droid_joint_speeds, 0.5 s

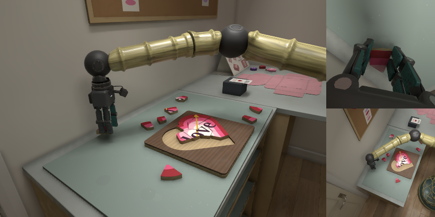R joints 105 6 70 56 112 83 -157, 935 81 65, 1 0 -100, -40 92 0, 40. Torso joints 521. Camera 409 547 417, 47 -78 -40, -86 -50 -4

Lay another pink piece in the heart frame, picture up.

[0.28, 0.38, -0.11, 0.95, 0.06, -0.21, 1.30, 0.73, -0.001]
